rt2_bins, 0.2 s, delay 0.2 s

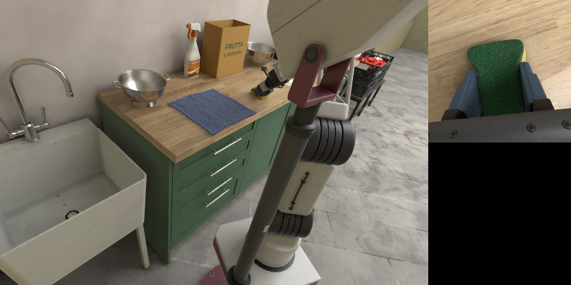R 806 -282 1019, 64 10 -76, 28 -95 11, 48. Camera -385 516 1639, 73 -33 -60, -33 -94 12

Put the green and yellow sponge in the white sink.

0 134 125 128 140 131 128 128
